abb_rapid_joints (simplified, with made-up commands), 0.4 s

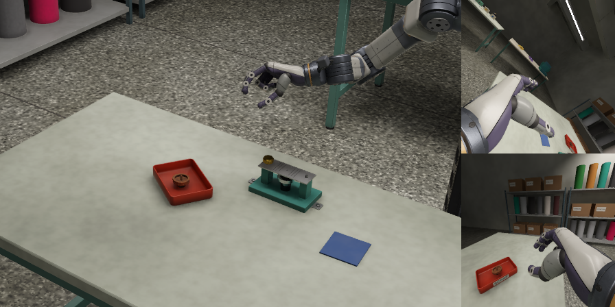R joints -35 27 43 133 -23 -80 103, 278 -649 191, 50 -58 -65, -39 -81 43, 40, tips 15 19 125, 24 74 126, 7 74 125, -10 40 66, -21 39 60. L joints 31 17 -9 89 93 -53 30, 634 83 284, -8 -100 0, -99 8 -7, 96, tips 15 12 123, 21 -106 124, 4 -106 125, -13 -107 122, -28 -104 102. Torso joints 723. Base. Camera 1983 -362 1082, -84 -17 -52, -22 97 4
T_ROB_R: MoveAbsJ [-34.5,27.4,43.3,133.1,-23.1,-79.9,103.5], v10, fine, tool0;
T_ROB_R: g_MoveTo 40.3;
T_ROB_R: Set_thumb [14.9,19.0,124.5];
T_ROB_R: Set_index [23.6,74.4,125.6];
T_ROB_R: Set_middle [6.6,74.2,125.3];
T_ROB_R: Set_ring [-9.6,40.4,66.1];
T_ROB_R: Set_little [-21.4,39.0,59.8];
T_ROB_L: MoveAbsJ [31.1,17.5,-8.8,88.7,92.6,-52.7,29.6], v10, fine, tool0;
T_ROB_L: g_MoveTo 96.0;
T_ROB_L: Set_thumb [15.0,12.0,123.1];
T_ROB_L: Set_index [21.1,-105.6,124.2];
T_ROB_L: Set_middle [4.0,-106.2,125.3];
T_ROB_L: Set_ring [-12.6,-106.9,121.5];
T_ROB_L: Set_little [-28.1,-104.4,102.2];
Set_torso [722.5];
Set_base [0.0,0.0,0.0];

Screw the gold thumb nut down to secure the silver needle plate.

Stop;
